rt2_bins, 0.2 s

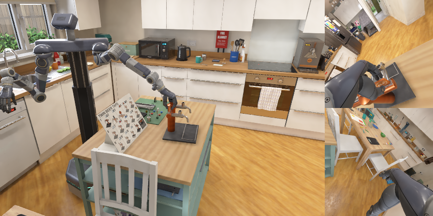R 330 -404 255, 0 0 -100, 100 0 0, 96, tips 15 -12 123, 21 106 124, 4 106 125, -13 107 122, -28 104 102. L 533 658 241, 2 3 -100, -34 -94 -3, 22, tips 15 -29 124, 24 -65 126, 6 -65 125, -10 -40 65, -21 -40 57. Base. Camera 1889 331 877, -89 18 -42, 20 98 0

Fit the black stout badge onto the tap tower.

0 128 128 128 128 128 128 0 128 128 128 128 128 128 128 128 128 128 128 128 128 128 128 128 128 128 128 128 128 197 128 128 128 128 128 128 128 128 128 128 128 128 128 128 130 128 128 128
